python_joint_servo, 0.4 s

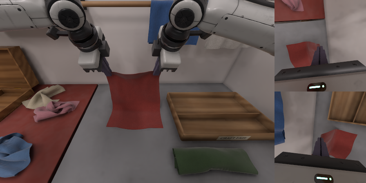R joints 107 28 -82 98 76 -87 -22, 571 -80 204, 57 7 -82, -82 0 -57, 2. L joints 122 35 -101 101 87 -75 -24, 570 122 202, 56 -7 -82, 83 0 56, 2. Torso joints 209. Base. Camera 157 0 412, 80 0 -60, 0 -100 0
right.servo_j([1.876, 0.492, -1.437, 1.702, 1.334, -1.526, -0.384])
right.gripper.move(0.002)
left.servo_j([2.130, 0.602, -1.766, 1.755, 1.525, -1.300, -0.412])
left.gripper.move(0.002)
torso.move(0.209)
base.move(0.000, 0.000, 0.000)

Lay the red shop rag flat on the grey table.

right.servo_j([1.826, 0.467, -1.459, 1.620, 1.302, -1.478, -0.434])
right.gripper.move(0.003)
left.servo_j([2.065, 0.568, -1.783, 1.672, 1.497, -1.261, -0.454])
left.gripper.move(0.003)
